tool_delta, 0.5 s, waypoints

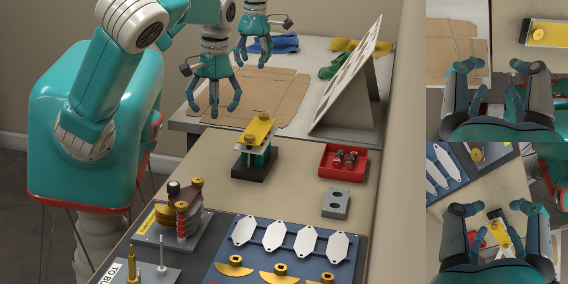R 9 515 1260, 0 100 0, -5 0 100, 59, tips 0 -36 123, 36 0 123, 0 37 123, -36 0 123. L 114 513 1587, 0 100 0, 49 0 -87, 60, tips 0 37 123, 36 0 124, 0 -36 123, -36 0 123. Base. Camera 1536, 1 43 90, 100 -1 0

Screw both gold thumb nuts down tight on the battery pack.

R515487492500501500501t500500500i501500500m500500500r500500500 L506482491501500500501t500500500i500500500m500500500r500500500 B500500500
